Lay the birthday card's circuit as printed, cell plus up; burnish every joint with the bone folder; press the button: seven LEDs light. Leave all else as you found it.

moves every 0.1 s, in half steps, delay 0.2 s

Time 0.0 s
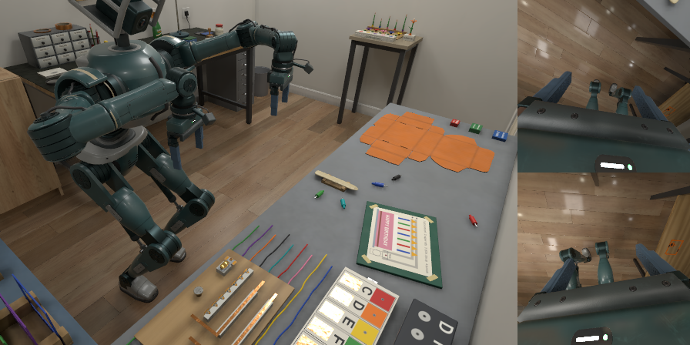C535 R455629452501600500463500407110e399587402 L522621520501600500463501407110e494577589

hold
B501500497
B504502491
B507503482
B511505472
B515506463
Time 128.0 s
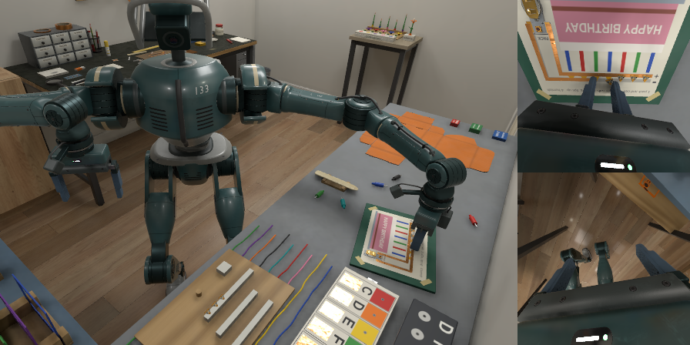C535 R405629406501600499401500488110e334587430 L603658399501600499560500580027e574600467

hold
hold
L500520500501500502495
hold
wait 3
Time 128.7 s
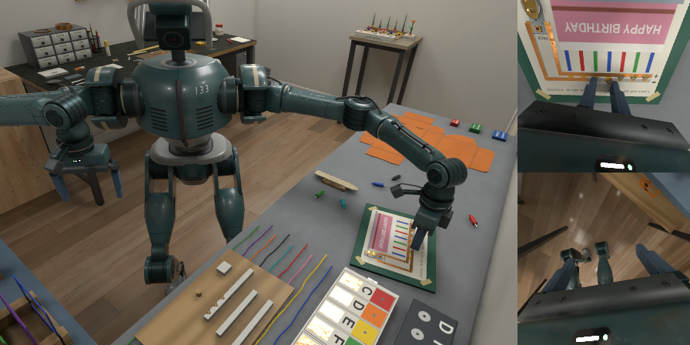C535 R405629406501600499401500488110e334587430 L604658399500600500560500580024e574600467

hold
hold
hold
hold
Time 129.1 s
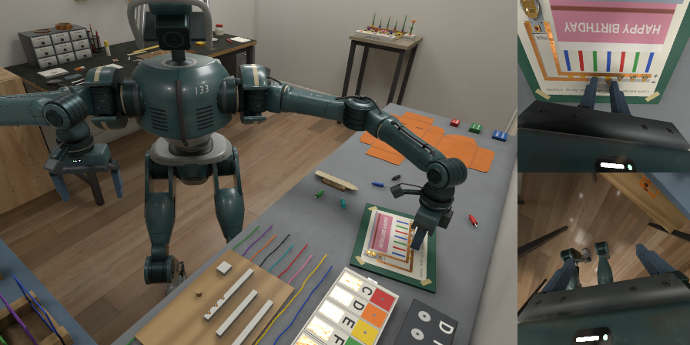C535 R405629406501600499401500488110e334587430 L604658399500600500560500580023e574600467

hold
L497520497498500501500
L497518497495500504500
L497518497494500505500
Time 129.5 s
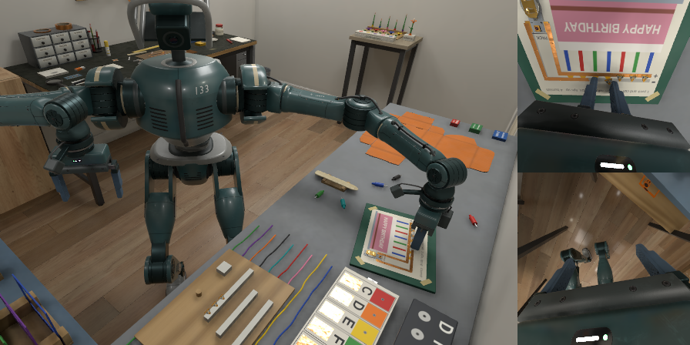C535 R405629406501600499401500488110e334587430 L604658399500600500560500580023e574600467

L497518497494500505500
hold
hold
hold
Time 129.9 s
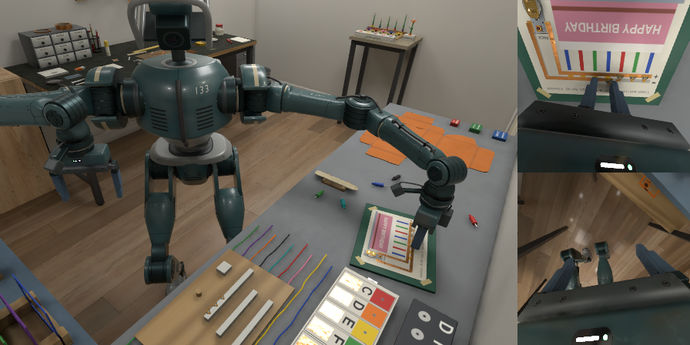C535 R405629406500600499401500488110e334587430 L604657399499600497559503580023e574601469

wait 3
L497518497494502505500e505500506
L497518497492502506500e506498511
L497518497494500505500
hold
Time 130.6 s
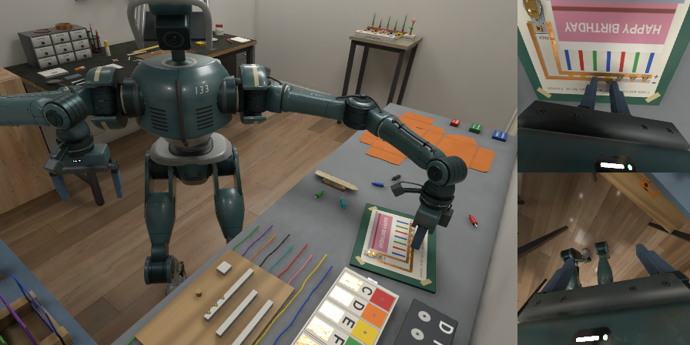C535 R405629406501600499401500488110e334587430 L604657399498600496560505580022e574600469

L499518498498500504500
hold
hold
L497518497495500504500
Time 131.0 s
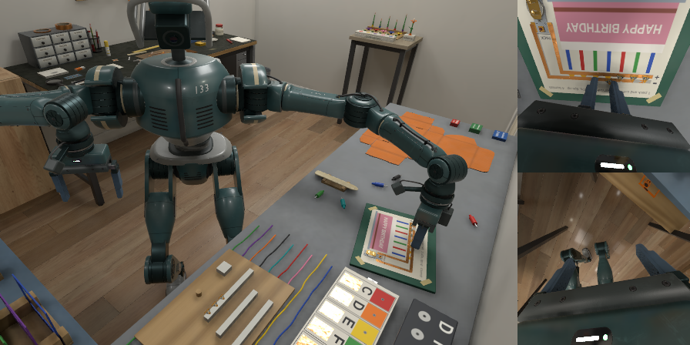C535 R405629406500600500401500488110e334587430 L604657399496600494560507580022e575600470

L500518497494500505500
L500518497494500505500
hold
hold
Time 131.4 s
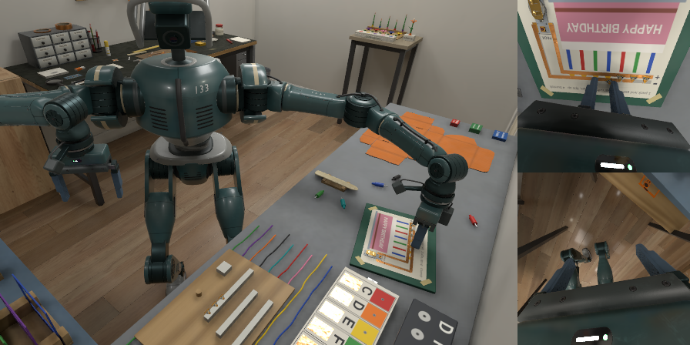C535 R405629406501600499401500488110e334587430 L604657399495600492560510580022e575600471

hold
hold
L499518498495500504500
L500518497492500506500
hold
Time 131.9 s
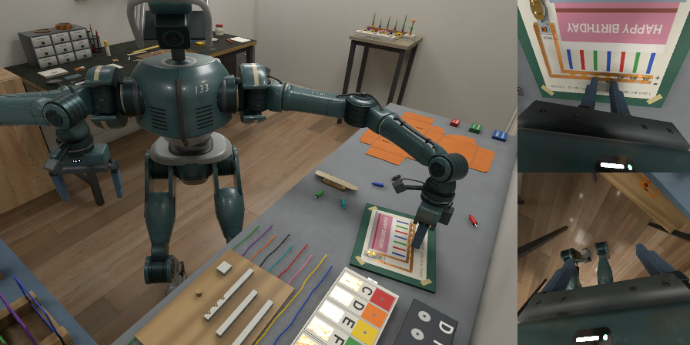C535 R405629406501600499401500488110e334587430 L604657399494599490559511580022e575600471

hold
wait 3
L500512497
L502504499
L501500502502500499500
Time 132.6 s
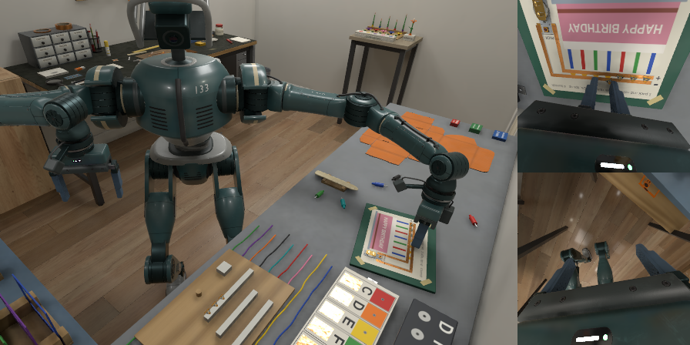C535 R405629406501600499401500488110e334587430 L604657399492599488559514579022e576600473

L501498502505500496500
L503498503509500492500
L504498505515498490500
L504500505514498492500
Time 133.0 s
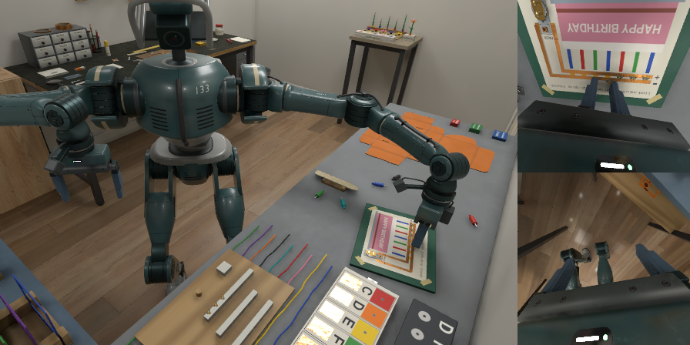C535 R405629406500600500401500488110e334587430 L604657399494599491559511580022e576600472

L503500503509500492500
L503502503506500495500
hold
hold
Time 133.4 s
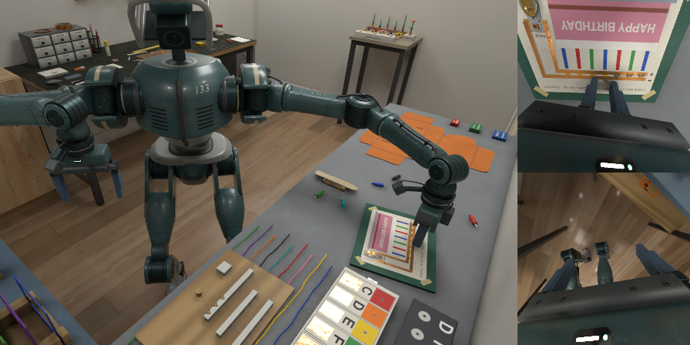C535 R405629406500600500401500488110e334587430 L605656400500600499559501581022e574599469

hold
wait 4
L498504501
L498508501
L500510500
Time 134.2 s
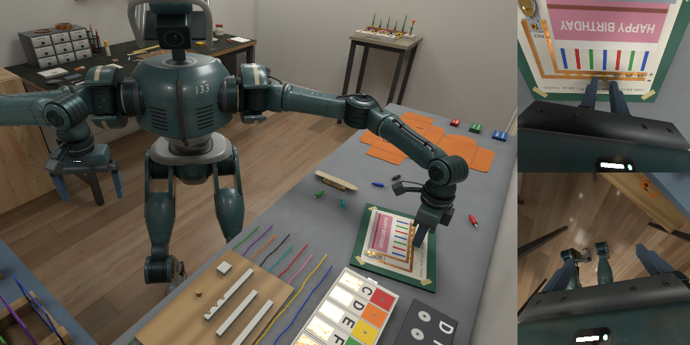C535 R405629406500600500401500488110e334587430 L605657400500600500559500581022e574599469

L499510498
L499514498
L500516500
L500518500
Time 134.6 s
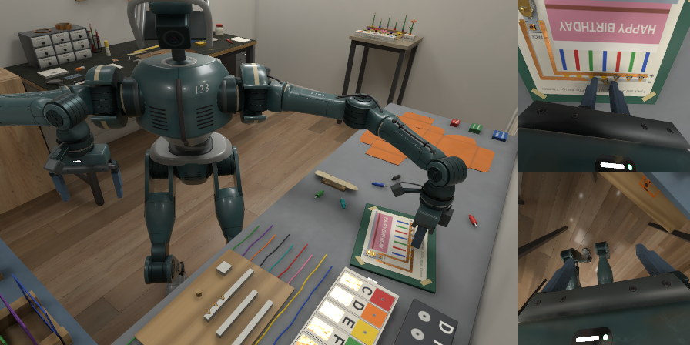C535 R405629406500600499401500488110e334587430 L604658400500600500559500581022e574600469

L500518500501500502496
hold
hold
hold
hold
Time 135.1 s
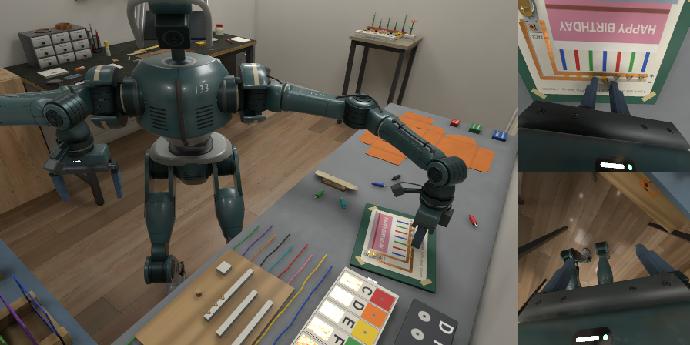C535 R405630406501600499401500488110e334587430 L604658400500600500559500581022e574600468

L500518500500500500496
hold
L499518498503500500496
hold
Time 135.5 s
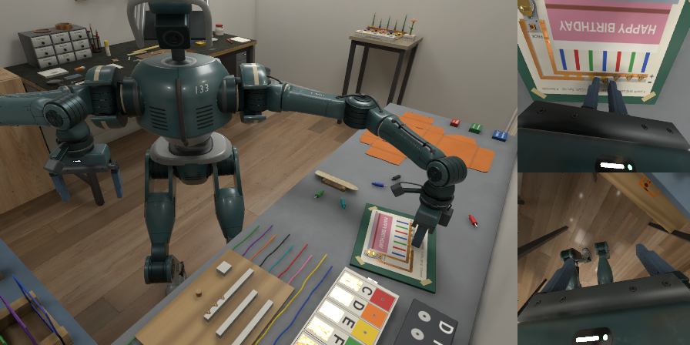C535 R405629406500600499401500488110e334587430 L604658401500600499559500581017e574600469

L500518500500502500497
L500518500500502500497
L500518500501500502497
hold
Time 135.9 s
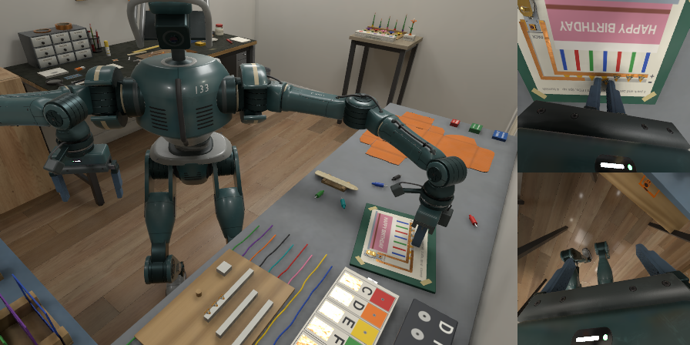C535 R405629406500600499401500488110e334587430 L604658400500600499559500581011e574600469

hold
hold
hold
hold
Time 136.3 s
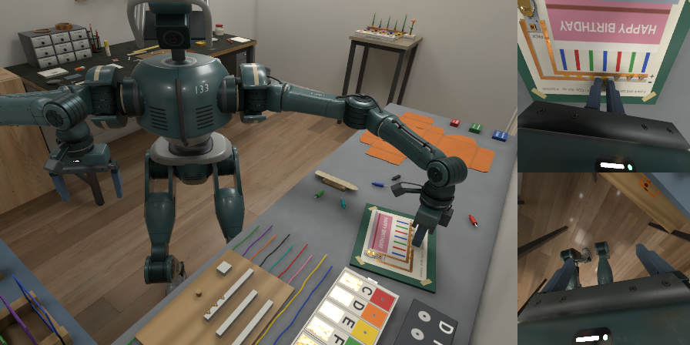C535 R405629406500600499401500488110e334587430 L604658400500600500559500581011e574600468

hold
L500518500504500505497
L500516500508500509500
L501516502510500512500
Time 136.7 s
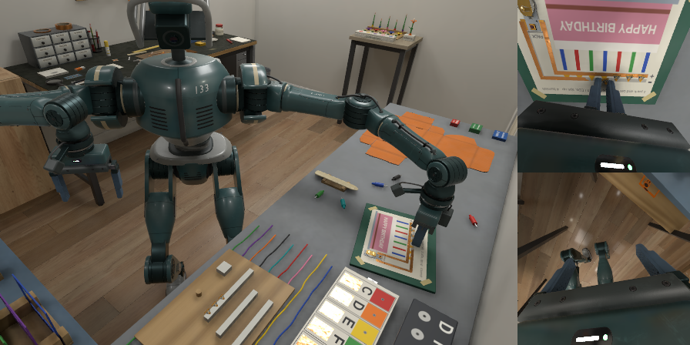C535 R405629406500600499401500488110e334587430 L604658400500600500559500581011e574600468

L499516498510502512500
hold
hold
hold
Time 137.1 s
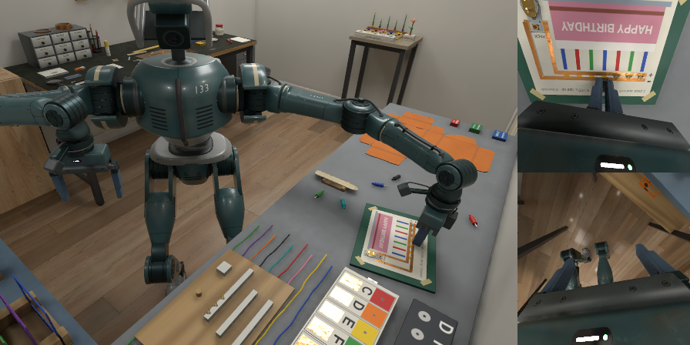C535 R405629406500600499401500488110e334587430 L605657400493600506559500581007e571600462

L502504499500500500500
hold
hold
hold
hold
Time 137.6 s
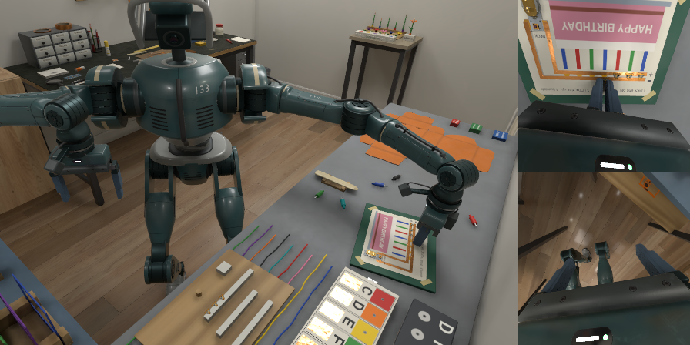C535 R405630406500600500401500488110e334587430 L605657400493600506559500581006e571600461

L500502500497500497518
L500500500494500492500
L499498498492500491500
L497496500492502491500
